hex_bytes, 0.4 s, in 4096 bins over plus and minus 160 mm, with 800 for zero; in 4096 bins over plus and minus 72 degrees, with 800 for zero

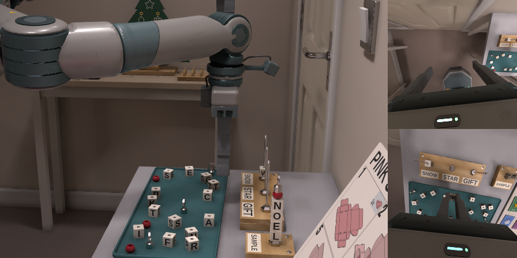R 58 384 997, -1 100 0, -6 0 -100, 17. L 81 154 1449, 0 100 0, 9 0 -100, 128. Camera 468, 0 29 96, 100 0 0

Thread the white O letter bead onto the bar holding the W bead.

AC053859C800800800FFF7FF8057FF800800800000
